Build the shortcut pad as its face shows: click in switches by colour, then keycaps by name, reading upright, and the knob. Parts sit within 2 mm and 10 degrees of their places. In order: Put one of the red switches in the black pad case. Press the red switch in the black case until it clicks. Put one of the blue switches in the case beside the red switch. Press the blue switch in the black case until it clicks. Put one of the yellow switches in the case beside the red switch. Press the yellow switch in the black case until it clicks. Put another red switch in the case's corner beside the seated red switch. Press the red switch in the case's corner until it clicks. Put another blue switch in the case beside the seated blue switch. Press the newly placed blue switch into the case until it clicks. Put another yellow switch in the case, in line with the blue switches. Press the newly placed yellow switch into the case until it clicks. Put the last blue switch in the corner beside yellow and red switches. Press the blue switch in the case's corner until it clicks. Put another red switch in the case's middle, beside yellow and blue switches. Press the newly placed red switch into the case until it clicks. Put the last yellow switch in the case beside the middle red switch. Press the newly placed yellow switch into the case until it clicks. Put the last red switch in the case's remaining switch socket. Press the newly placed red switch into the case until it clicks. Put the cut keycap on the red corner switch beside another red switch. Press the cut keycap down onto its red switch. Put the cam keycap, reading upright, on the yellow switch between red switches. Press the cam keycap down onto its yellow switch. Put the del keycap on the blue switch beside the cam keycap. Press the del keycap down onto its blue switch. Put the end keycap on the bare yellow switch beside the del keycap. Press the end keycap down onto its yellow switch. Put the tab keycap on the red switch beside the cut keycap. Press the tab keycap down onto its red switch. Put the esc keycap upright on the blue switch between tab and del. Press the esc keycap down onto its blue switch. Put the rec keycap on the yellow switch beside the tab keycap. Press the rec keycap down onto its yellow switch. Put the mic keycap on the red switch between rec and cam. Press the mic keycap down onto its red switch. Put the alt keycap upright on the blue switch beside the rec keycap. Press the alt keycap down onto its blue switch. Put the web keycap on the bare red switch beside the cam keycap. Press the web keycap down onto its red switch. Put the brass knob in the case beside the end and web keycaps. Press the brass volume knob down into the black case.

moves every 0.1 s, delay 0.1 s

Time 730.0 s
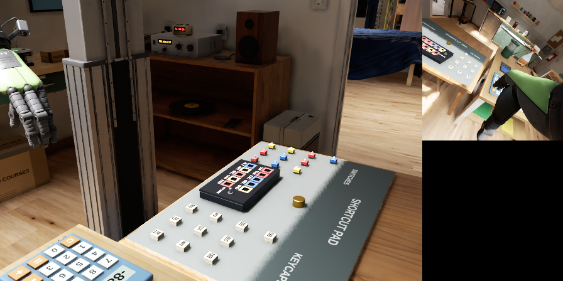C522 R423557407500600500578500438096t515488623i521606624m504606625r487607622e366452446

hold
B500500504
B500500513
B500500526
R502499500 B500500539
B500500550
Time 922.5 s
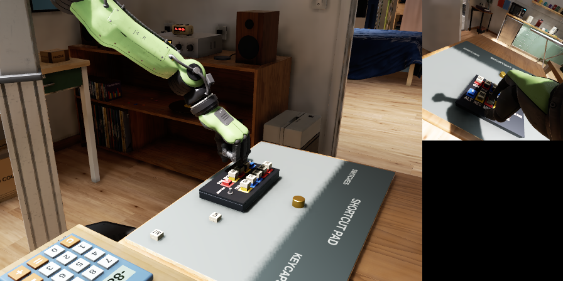C522 R514594455505598519584506446013t515526625i515566626m507543574r490541566e435499451

R489484488502515502500i500499499
R484491481501517502500i501495498
R482497477501518502500i501495498
R483500475500518502500
R483502475500518502500i500499500
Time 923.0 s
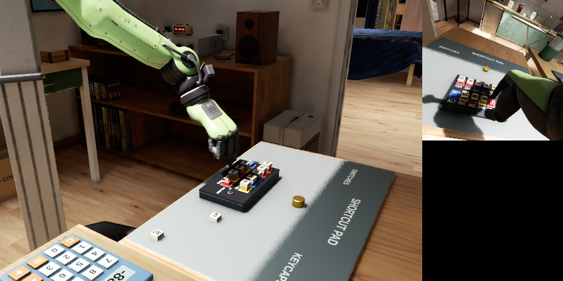C522 R507588446506598520566511425015t515526624i515568626m507543574r490541566e430494443

R482502475499518502500
R482501475498518501500
R482501475498518500500
R483502476498518500500
R483502476497518500500
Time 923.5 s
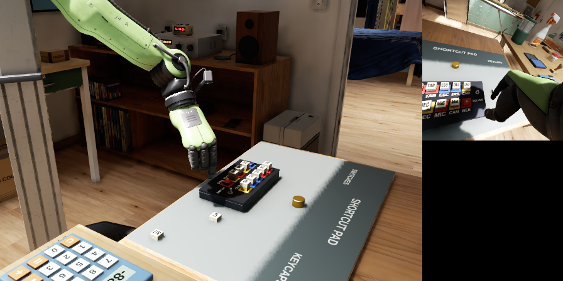C522 R498589433510598515536511407014t515526625i515567626m507543574r490541566e428491440

R483501476497518499500
R483501477497518498500
R482501477496518498500
R483501477495518498500
R483501477495518498500
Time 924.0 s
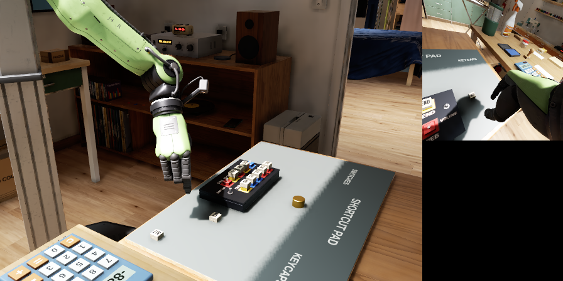C522 R488590419516599505503505400014t515526625i515567626m507543574r490541566e427490439

R484502477495517498500
R484502477495517498500
R483503478495518497500
R485508480495518497500
R488516483497517497500
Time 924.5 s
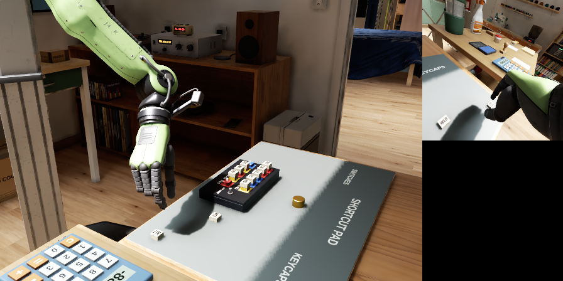C522 R479591406520597490470496405014t515526625i515567626m507543574r490541566e428491440

R492520488498516497500
R496520494499515498500
R499514499500510499500
R500506501500504499500
R499501500500501500500
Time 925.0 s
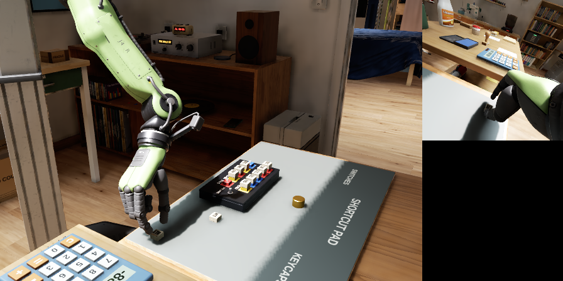C522 R476601401521596482445496416014t515526625i515567626m507543574r490541566e440498451

hold
hold
R500500499500501499500
R499500499499503498500
hold
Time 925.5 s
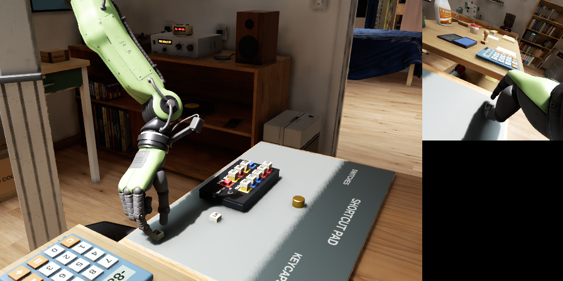C522 R475601400521596481444496417014t515526625i515567626m507543574r490541566e440498451

R500500500
hold
hold
hold
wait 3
R501507500502500499500t500505500i500495500
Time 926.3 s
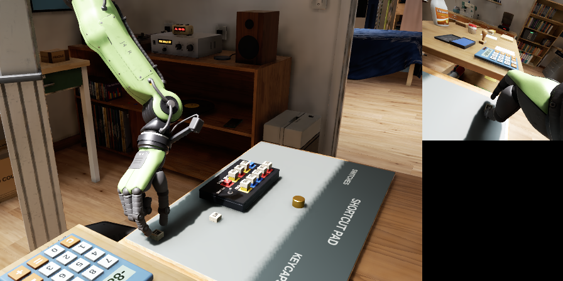C522 R475601400522596480442496419014t515526625i515567626m507543574r490541566e441498451

R501514499504500499500
R500511500t500505500i501494500
R500504501501500500500t500505500i501494500
Ri500496500
Rt500503499i500496499
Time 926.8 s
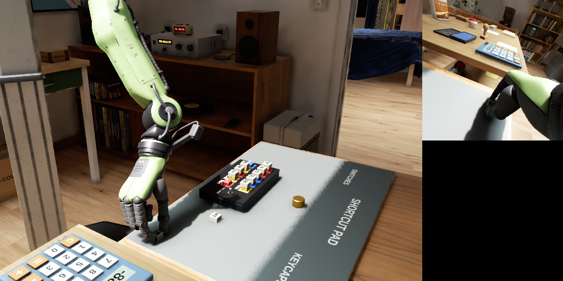C522 R476605400523596484442500419007t515532625i516562626m507543574r490541566e448499456

Rt500507498i501492497m500500497r500500497
Rt500507497
Rt500509498i501492498m500500497r500500497
R499500500m500500497r500500497
R499495500499498502500
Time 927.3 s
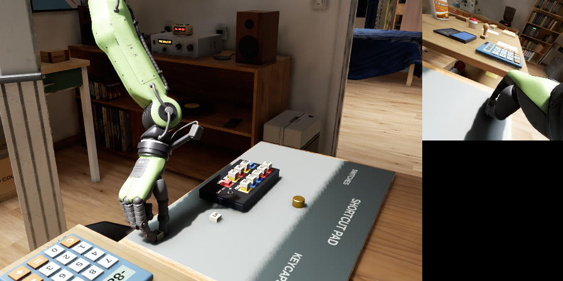C522 R476605400523596484442501418005t515532624i516561626m507543571r490541563e448499456

R499488500497495503500m500500497r500500497
R500481500497492502500t501507498m500500497r500500497
R501477502498489501500t501505498i501494498r500501498
R504474507499486502500
R509473512500484502500t500507498r500501501
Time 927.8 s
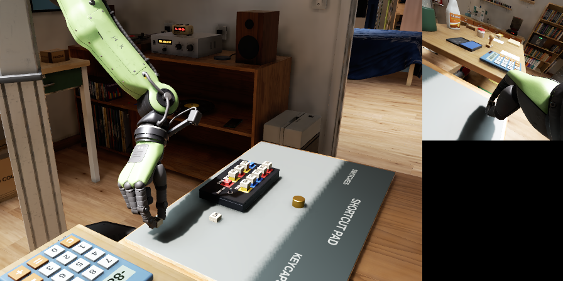C522 R476596401521596484454495411006t515532624i515560626m507544567r490541559e435496446

R516477520502483502500t500508498i501493498
R521483525504482501500t501509498m500501499r499500500
R523486528505481501500t501508498
R523487529505481502500t501506499i501494499r500500499
R523488529504482502500t501505499i501495499m499500500
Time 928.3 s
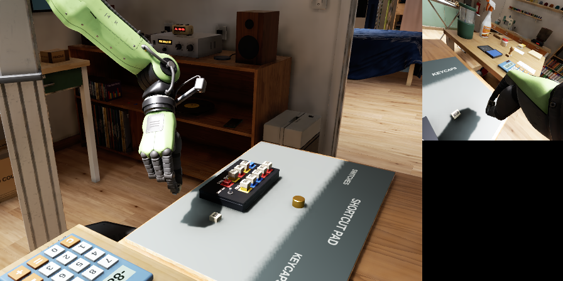C522 R486586413521598497486500401006t515532624i515561626m507544566r489542559e426488436

R523488529504482501500m499500501r500500501
R523488529504481500500
R523488529503481500500m500499502
R523488529503482500500
R523488529502482500500
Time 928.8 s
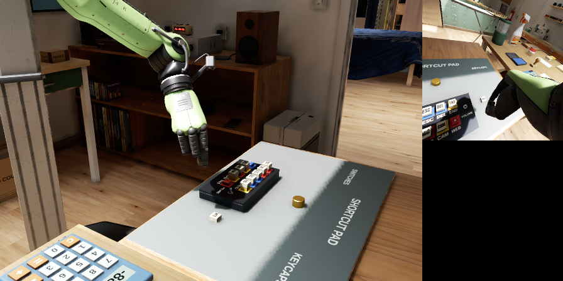C522 R498579429518598510521506402006t515532624i516561626m506544568r490542560e427485434

R523488529502481499500
R523488530502481498500
R523487529501481498500
R523487529500481498500
R523488530500482497500
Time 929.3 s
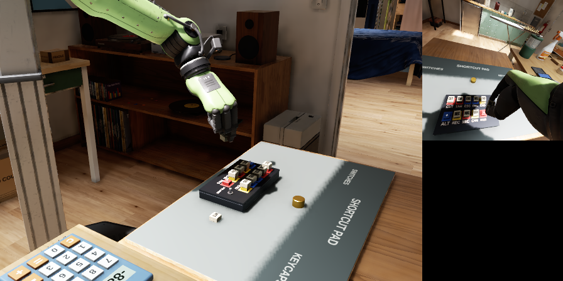C522 R511572445515597518554507416006t516532624i516561626m506543568r490542560e430486434

R523488530500482497500
R523487530499482496500
R521488528499483496500
R518491524499486496500
R513493518500490496500
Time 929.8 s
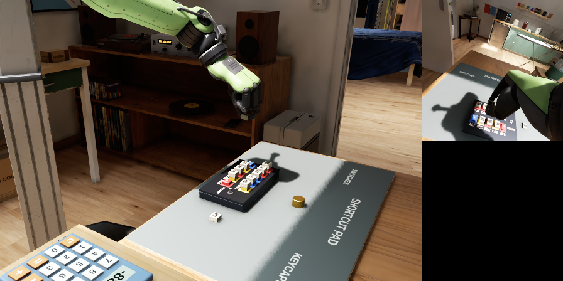C522 R523566461515597521578501438006t516532624i516561626m506543568r490542560e434489437

R507496509500494498500
R502498503
hold
hold
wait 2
R500502500
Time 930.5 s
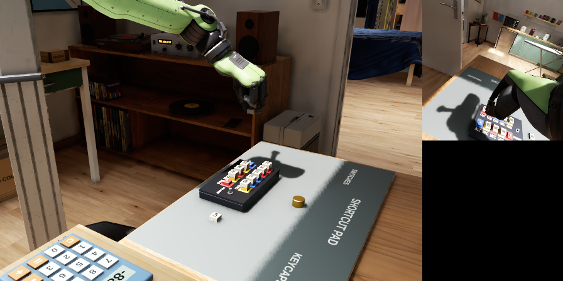C522 R526564465516596522583499444006t516532624i516561626m506543568r490542560e435490439

R500507500e500507500
R500514500e500515499
R500520500e500520500
R500525500e500523503
R500525500e500523503
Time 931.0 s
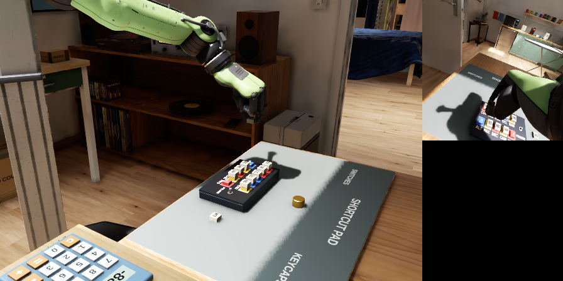C522 R526571465516596522583499444006t516532624i516561626m506543568r490542560e435495439

R500522500e500521501
R500519501e500520500
R499519501e500520499
R499520500e500521499
R500522500e500521500
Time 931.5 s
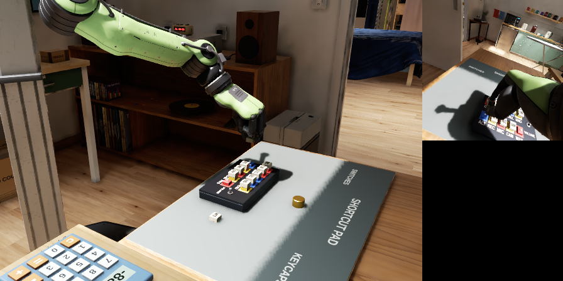C522 R526583465516596522583499444006t516532624i516561626m506543568r490542560e435507440

R500521500e500521500
R500520500e500520499
R500517500e500519497
R500510500e500513496
hold
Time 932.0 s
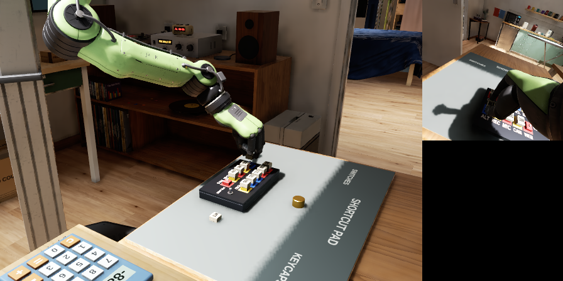C522 R526594465516596522583499444006t516532624i516561626m506543568r490542560e435519439

hold
hold
R500501501
hold
hold
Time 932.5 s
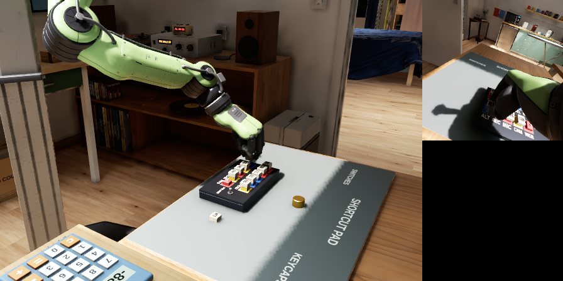C522 R526594465516596522583499444006t516532624i516561626m506543568r490542560e435520439

R500502501501501500500
R500504501
R500506500
R500505500
R500503500
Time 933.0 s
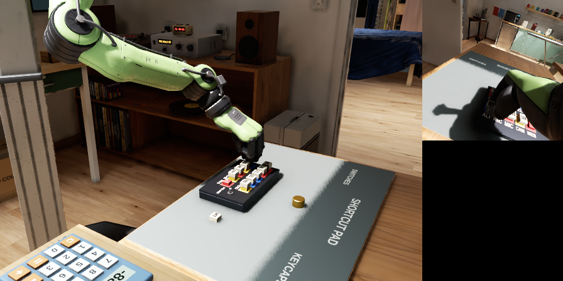C522 R526596465516596523582500443006t516532624i516561626m506543568r490542560e435521440

R500501500500500500500
hold
hold
hold
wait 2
R499501500
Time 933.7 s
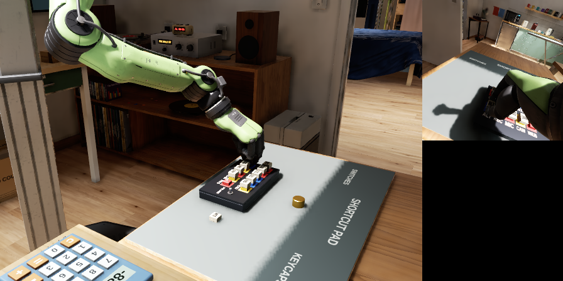C522 R526596465516596523582500443006t516532624i516561626m506543568r490542560e435521441

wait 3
R500500500
hold
hold
Rt500504499
Rt500501500i500498500
Rt500499500i500501500
Rt500498500i500502500
Rt500497500i500503500
Rt500496500i499504500
R500500501i499505500m500500502r500499503
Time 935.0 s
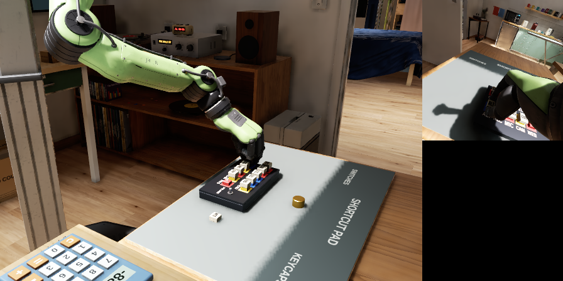C522 R526597465516596523582500443009t515530625i516563626m506543568r490542560e435521440

Rr500499504
Ri500501499m500501503r500499505
Rm500500502
Rm500500502
Rm500500502
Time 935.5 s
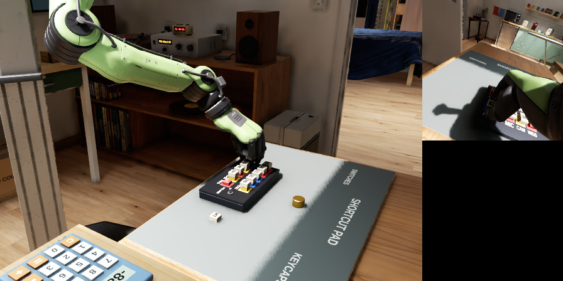C522 R526597465516596523582500443014t515527625i515567625m506544572r490540565e435521441

R500499500m500500502
R500496500m500500502
R499492501
R495491503
R492492505r500500501
R492495505
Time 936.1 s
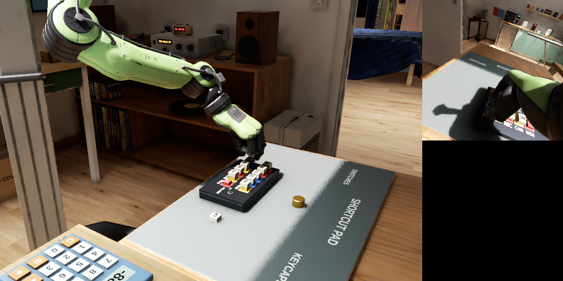C522 R525594466516596523582500443014t515527625i515567625m506544574r490540565e434520439

R493499505500499501500
R496501503
hold
hold
R498501501501500500500
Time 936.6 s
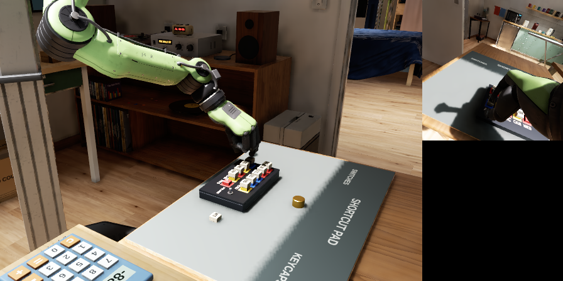C522 R522593467515596523583501444014t515527625i515567625m506544574r490540566e433519438

R497502502
R497506501
R498510498500500501500
R498513496500500501500
R497517495
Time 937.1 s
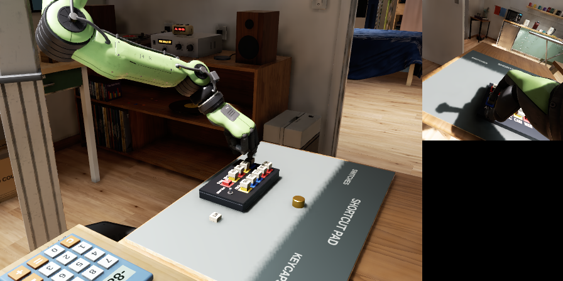C522 R521594467515596524583501444013t515527625i516566625m506544574r490540566e432520439

R496517496
Ri498504502
Ri498506503
Ri497507503
R494514498i497509503
R494507498i497510503
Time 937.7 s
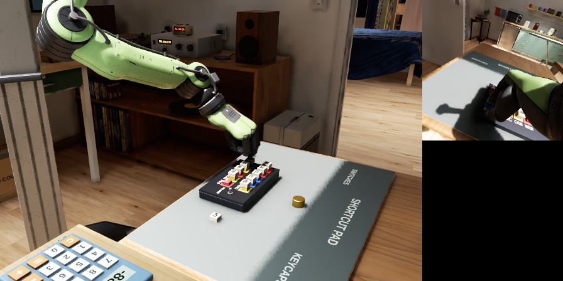C522 R522595467516596525584500445012t515527625i516562624m506544574r490540566e433519439

R494498497499501502500i497511503
R493489491498501501500i497510502
R492483484497500500500i499504500
R488488472495500501500i501497499
R485497460493500503500i501495499
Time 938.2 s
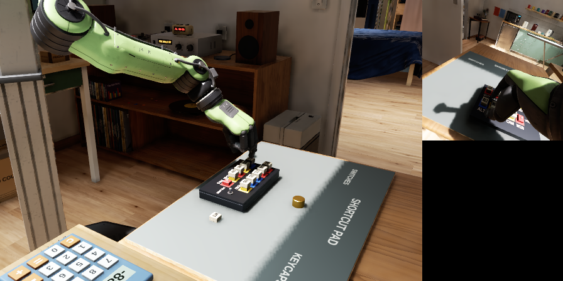C522 R520590462515597521583500444017t515527625i514572627m506544574r490540566e433514432

R484502454493500504500i501496499
R485503452493500504500
R485503452493500504500
R485503453493500504500
R485504454493500505500
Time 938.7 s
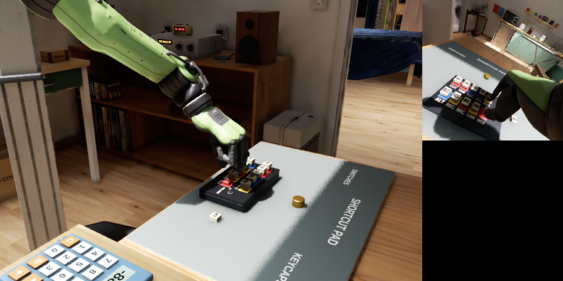C522 R511590438508599509583498444014t515526625i515567626m506544574r490540566e435496420

R485506456494501504500
R488513464496501503500
R491520473497501502500
R495522486
R499519496
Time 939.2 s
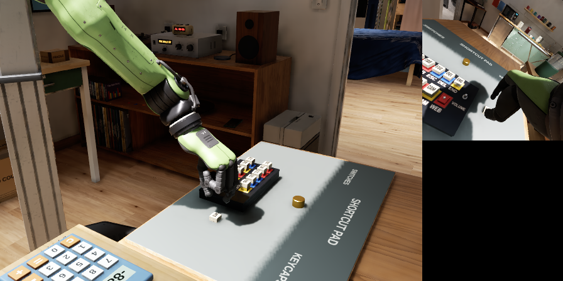C522 R504596416502600500583499444014t515526625i515567626m506544574r490540566e435493419

R501511500
R501504500
hold
hold
hold
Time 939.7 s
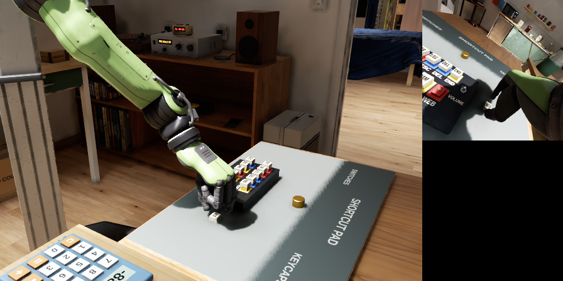C522 R504602415501600500582499444014t515526625i515567626m506544574r490540566e433500422

hold
R500499501
R500499501
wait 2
R500507500500498500500t499505500i500494500
R500513500499497501500
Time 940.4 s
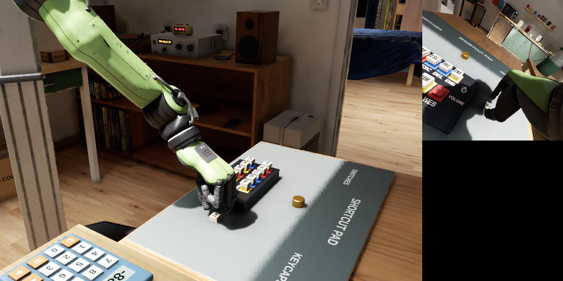C522 R504602415501600500583499444014t515526625i515567626m506544574r490540566e433500422

R500510500t500505500i501494500
R501504500500499500500t501505500i501494500
Rt500506500i500496500
R500502499t500505498i500495498r500500499
Rt501508497i501492497m500500497r500500497
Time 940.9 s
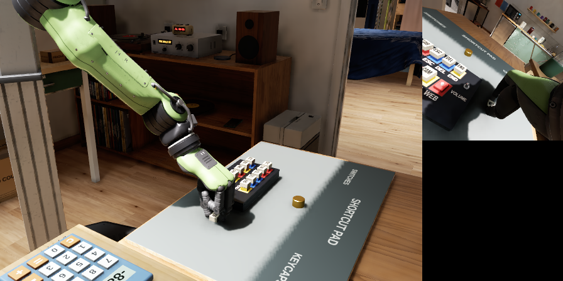C522 R504605415501600499584499446006t514531625i515561626m506544574r490540566e432504424

hold
Rt501510498i501492498m500500497r500500497
R501499499m500500497r500500497
R501491499498500500500
R502480502497500501500m500500497r500500497
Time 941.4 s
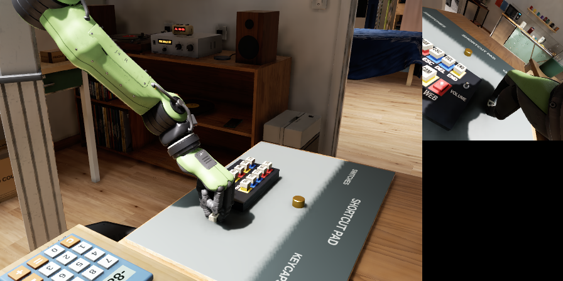C522 R504604415501600499584499446006t515532625i515560626m507544570r490540562e432503424

R503469512497500500500
R505466524497501500500i502491497m500500497r500501497
R507476537499501499500
R509489545501501498500m500500497r500501499
R510498545
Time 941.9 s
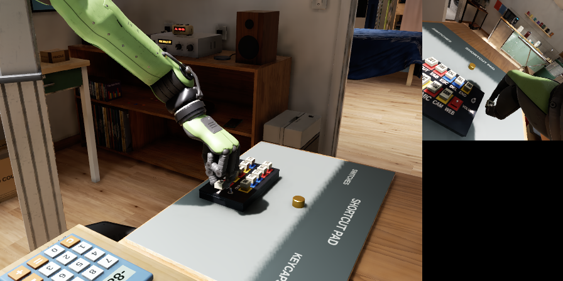C522 R507591427501600495584496445006t515532625i516560626m507544566r490541558e436492418

R509502539502500499500
R506508526503501500500
R504512514
R502510505
R500504501500500500500
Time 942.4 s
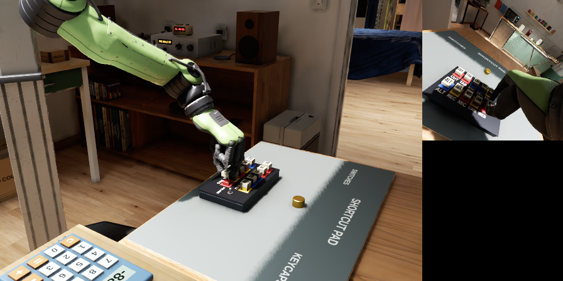C522 R511594442501600498583498444006t515532625i516560626m507544565r490542558e433507427

R499500500500500500500
hold
hold
R501501500500501500500
R501502500500502500500
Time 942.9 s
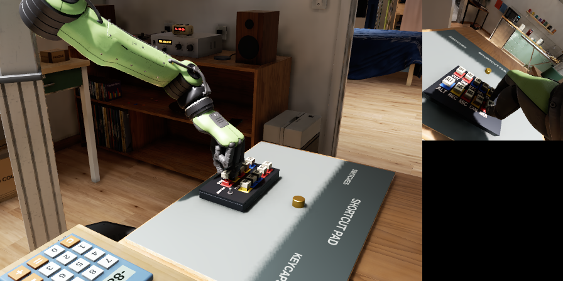C522 R510594442501600498583498444006t515532625i516560626m507544565r490542558e433508427

R500504500
R500505500500501501500
hold
R500501500500500500500
hold
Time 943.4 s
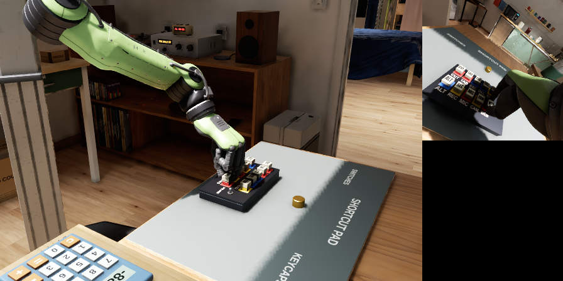C522 R511596442500600498582499442005t515532625i516561626m507544565r490542558e432510429

hold
hold
hold
Rt501504499i500495499
Rt500501500i500500501
Rt500498500i500501500
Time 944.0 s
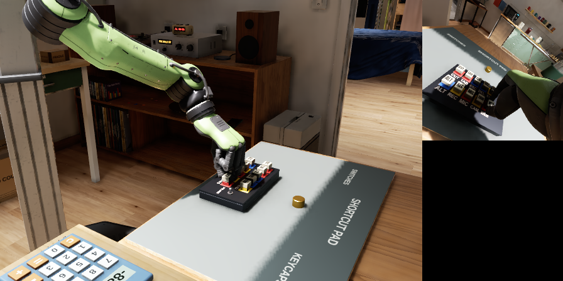C522 R511596442500600498582499442006t515532625i516561626m507544565r490542558e432510429

Rt500497500i500502499
Rt500496500i500503499
Rt500495500i499506500m500500502r500499502
Rt500497500i499504500r500499505
R500500501m500499507r500499506
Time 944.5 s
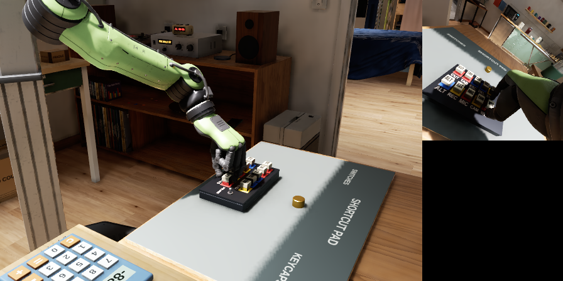C522 R511596442500600498582499442014t515526625i516566626m507544566r490541559e432510429

Rr500500505
Rm500501504
R500498500m500500502r500500502
R499494500t501501500m499500502
R496491502
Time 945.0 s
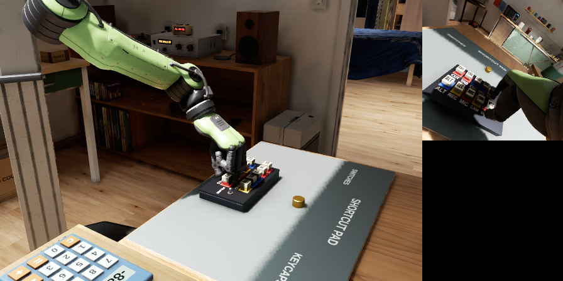C522 R511596442501600498582499442015t515526625i515567626m507543572r490541565e432510429

R492492505m500500502
R490495506
R490499505501500501500
R492503503501500501500
R495508501
